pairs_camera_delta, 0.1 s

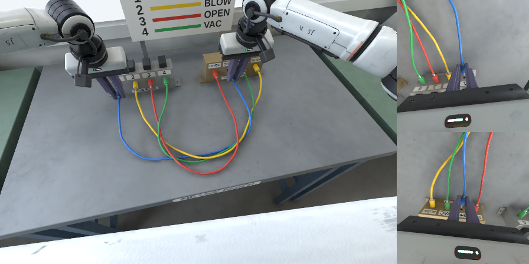R 115 -184 637, -5 32 95, -98 17 -11, 14. L -248 -119 597, -6 32 94, -98 18 -12, 14. Base. Head -7 57. Camera 500, 0 -54 -84

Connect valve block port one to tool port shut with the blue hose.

R: position x=-1 y=+0 z=+5 rotation rx=-0.1 ry=-0.3 rz=-0.2 grip=-14 | L: position x=+0 y=+1 z=+7 rotation rx=+0.2 ry=+0.3 rz=+0.4 grip=-14 | base forward=+0 left=+0 turn_left=+0.0 | head pan=+0.0 tilt=-0.1
